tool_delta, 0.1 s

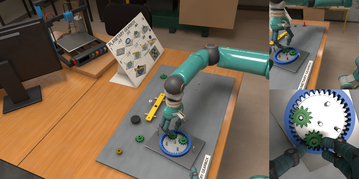R 70 767 618, -4 100 -3, -86 -5 -51, 23, tips 0 -20 146, 12 20 147, -12 19 147. L 163 617 308, 23 26 94, 97 5 -25, 126, tips 0 75 145, 12 -74 147, -12 -74 147. Base. Camera 1575, -8 65 76, 99 12 0

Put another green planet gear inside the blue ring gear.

R494515476494496500502t500499500i500501500m500501500 L500500500 B500500500
